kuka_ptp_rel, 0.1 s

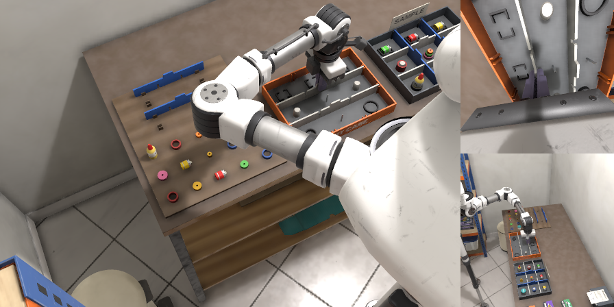R joints -24 86 98 114 -83 -84 14, 611 -242 39, 0 0 -100, -97 25 0, 3. Torso joints 653. Base. Camera 122 418 1085, 41 -29 -87, -65 -76 -5

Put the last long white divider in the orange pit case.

GRIP(15.0)
